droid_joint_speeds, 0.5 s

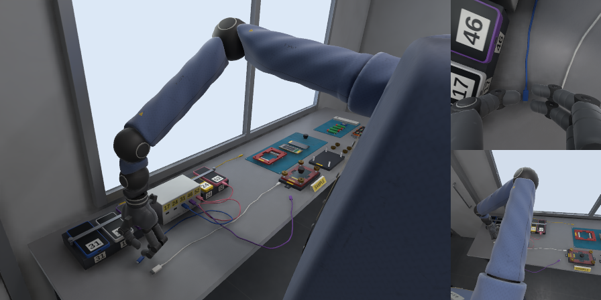R joints 101 5 -124 103 -55 3 -11, 653 99 32, 0 0 -100, -95 -30 0, 17, tips 0 -21 159, 15 19 160, -15 18 160. Torso joints 740. Base. Camera 39 439 707, 59 -68 -44, -74 -67 4

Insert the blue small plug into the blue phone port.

[-0.03, 0.04, -0.01, 0.06, 0.07, -0.16, 0.00, 0.89, 0.000, 0.000, 0.000, 0.000, 0.000, 0.000, 0.000, 0.000, 0.000, 0.000, 0.000, 0.000, 0.000]
